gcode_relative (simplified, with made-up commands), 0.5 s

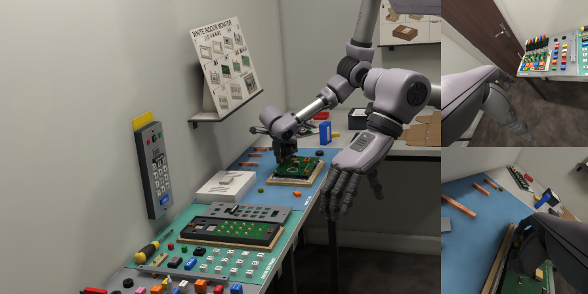R 296 -472 35, 1 0 -100, -74 -67 -1, 7, tips 15 30 108, 22 61 109, 5 44 74, -11 40 66, -27 38 59. L 595 422 283, 0 0 -100, -100 0 0, 96, tips 15 12 123, 26 -105 124, 5 -106 125, -16 -106 122, -40 -102 103. Base. Camera 1113 1197 706, -31 -90 -30, -93 36 -11

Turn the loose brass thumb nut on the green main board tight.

T1 G91 G1 X-5.9 Y-17.1 Z-0.1 A0.0 B0.0 C0.0 S8.8
T1 M100 (index) -0.2 1.2 0.2
M100 (base) -0.5 0.5 0.0
